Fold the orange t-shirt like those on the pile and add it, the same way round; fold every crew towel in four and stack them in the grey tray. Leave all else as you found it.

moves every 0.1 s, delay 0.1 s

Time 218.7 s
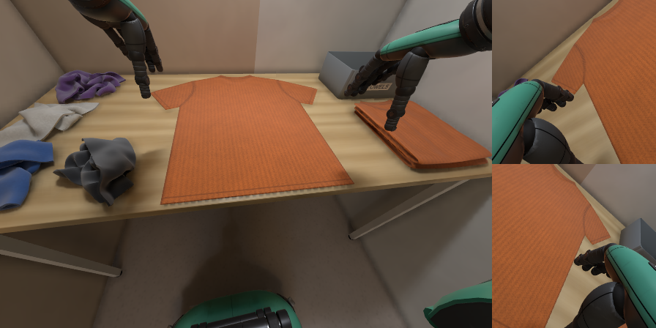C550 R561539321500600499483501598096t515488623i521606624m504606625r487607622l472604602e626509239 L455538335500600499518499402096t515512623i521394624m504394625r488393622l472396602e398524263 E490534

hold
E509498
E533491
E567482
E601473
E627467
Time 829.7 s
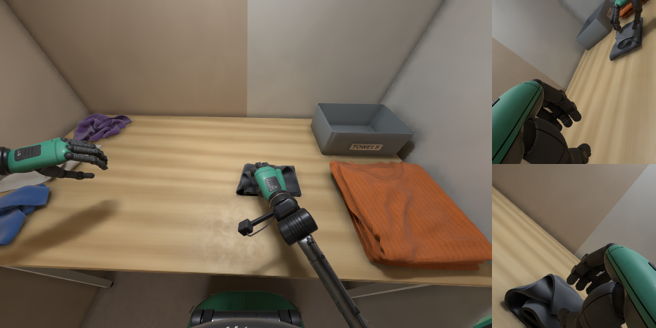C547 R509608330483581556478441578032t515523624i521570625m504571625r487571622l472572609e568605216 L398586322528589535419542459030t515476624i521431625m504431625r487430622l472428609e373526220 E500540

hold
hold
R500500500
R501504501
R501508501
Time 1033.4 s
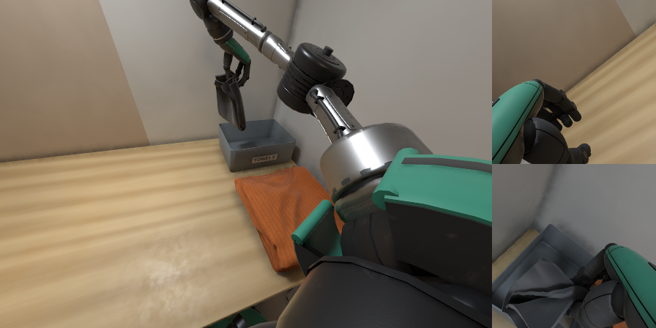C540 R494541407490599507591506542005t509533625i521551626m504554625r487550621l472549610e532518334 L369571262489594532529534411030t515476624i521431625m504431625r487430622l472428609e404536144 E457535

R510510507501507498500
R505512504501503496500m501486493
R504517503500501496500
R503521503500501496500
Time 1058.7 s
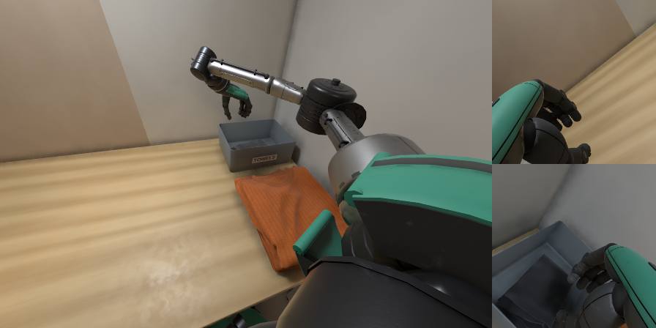C540 R496568402507599513580486559036t515521624i521572625m504572625r487573621l473575609e546531337 L369571263489594532529534411030t515476624i521431625m504431625r487430622l472428609e404536144 E457535

R481491478502482499500e510494499
R480493477502481499500
R482493477502481498500
R482493476502481498500
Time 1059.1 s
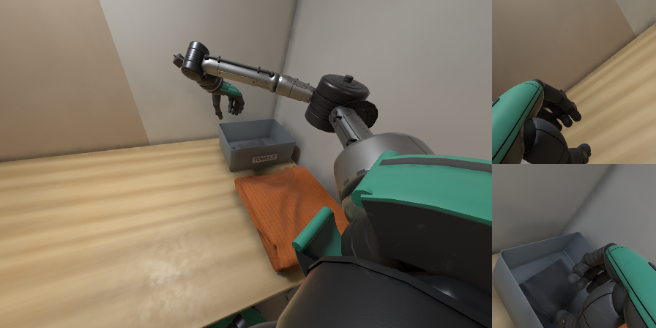C541 R487564392504598518559483579036t515521624i521572625m504572625r487573621l473575609e550529336 L369571262489594532529534411030t515476624i521431625m504431625r487430622l472428609e404536144 E457535

R483494476502482498500
R484495477502482498500
R485495477502482499500
R487496477501481499500
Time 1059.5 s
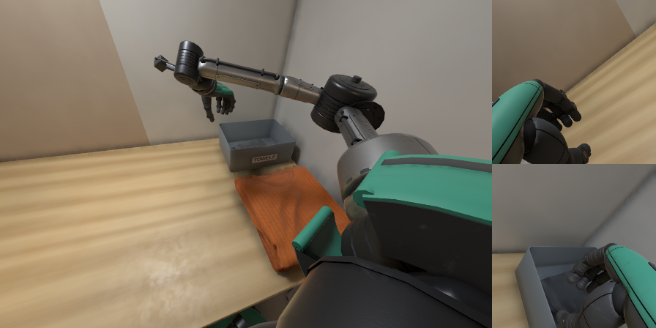C540 R479561382502597522536479591036t515521624i521572625m504572625r487573621l473575609e554528336 L369571262489594532529534411030t515476624i521431625m504431625r487430622l472428609e404536144 E457535

R488497478501481498500e510498498
R489497480502481498500e512496497
R490498480502481499500
R492498481502482499500
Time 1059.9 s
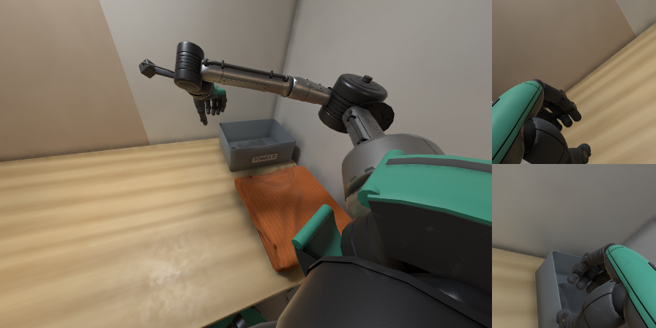C541 R474560373498597525510476596036t515521624i521572625m504572625r487573621l473575609e558528335 L369571262489594532529534411030t515476624i521431625m504431625r487430622l472428609e404536144 E457535

R494501482502482500500
R494499483503481501500
R494500483503481501500
R495500483503482501500
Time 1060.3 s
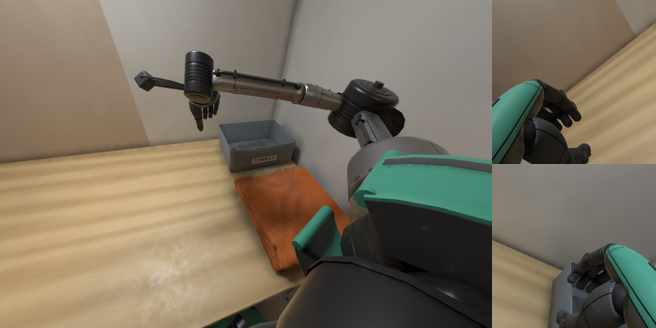C540 R470560366491596527484472595036t515521624i521572625m504572625r487573621l473575609e564530334 L369572263489594532529534411030t515476624i521431625m504431625r487430622l472428609e404537144 E457535

R495500484503482502500
R495500484503481502500
R496500485503481502500
R497500485503481501500
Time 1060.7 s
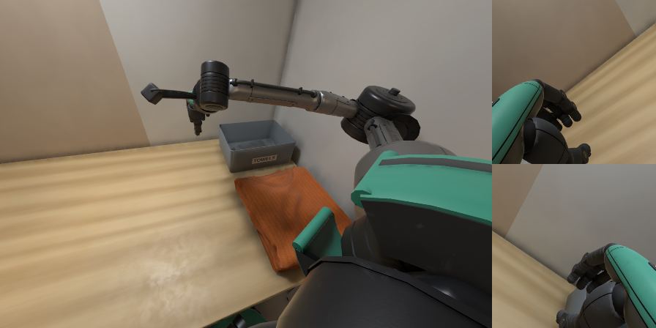C540 R468560359483595528461468586036t515521624i521572625m504572625r487573621l473575609e572531331 L369572263489594533529534411030t515476624i521431625m504431625r487430622l472428609e404537144 E457535

R497500485502482501500
R497501486502482502500
R498501487502482502500
R499501487503482501500
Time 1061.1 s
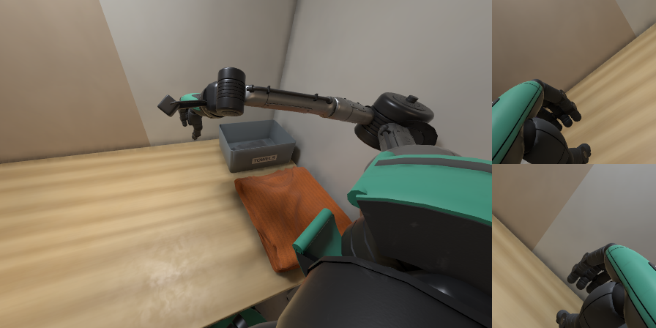C540 R466560354475593526443464574036t515521624i521572625m504572625r487573621l473575609e579533328 L369572263489594533529534411030t515476624i521431625m504431625r487430622l472428609e404537144 E457535

R500500489503484501500
R500501491502486501500
R500501492501487501500
R501501493501489501500
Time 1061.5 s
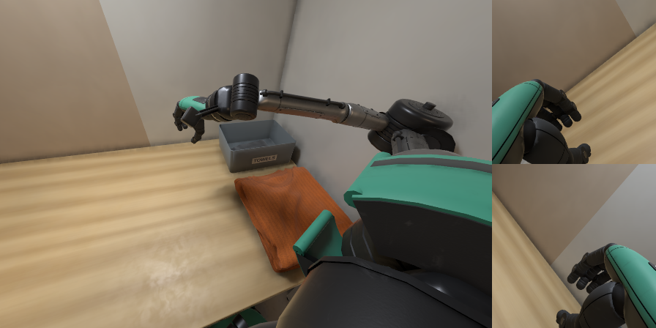C540 R465561348467592522426460555036t515521624i521572625m504572625r487573621l473575609e585534324 L369572263489594533529534411030t515476624i521431625m504431625r487430622l472428609e404537144 E457535

R501501494501490501500
R501501495501492501500
R501500496501493501500
R501500497501495501500
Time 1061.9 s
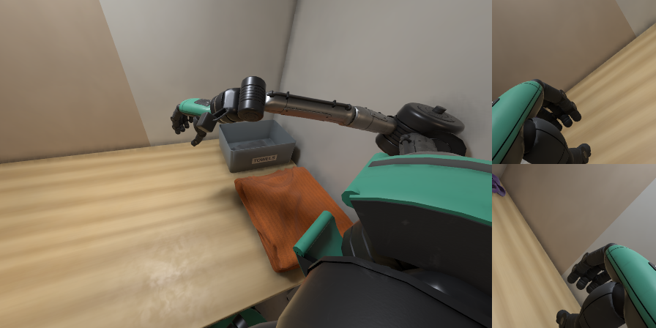C540 R466561346464591519420459544036t515521624i521572625m504572625r487573621l473575609e588535322 L369572263489594532529534411030t515476624i521431625m504431625r487430622l472428609e404537144 E457535

R501500498501497500500
R500501499500498500500
R500500499
hold
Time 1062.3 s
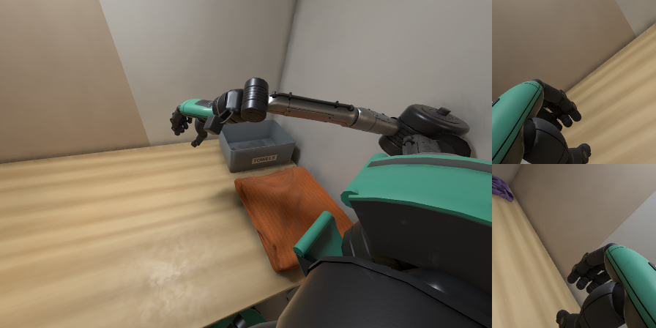C540 R466562345462591518418458538036t515521624i521572625m504572625r487573621l473575609e589535321 L369572263489594532529534411030t515476624i521431625m504431625r487430622l472428609e404537144 E457535

hold
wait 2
B498504498
B496509495
B494515493
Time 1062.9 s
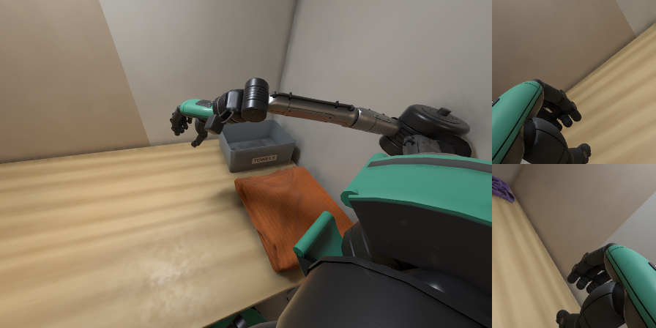C540 R466562345461591517418458538036t515521624i521572625m504572625r487573621l473575609e589535320 L369572263489594532529534411030t515476624i521431625m504431625r487430622l472428609e403537144 E457535

B492519491
B489523488
B487527485
B486532483
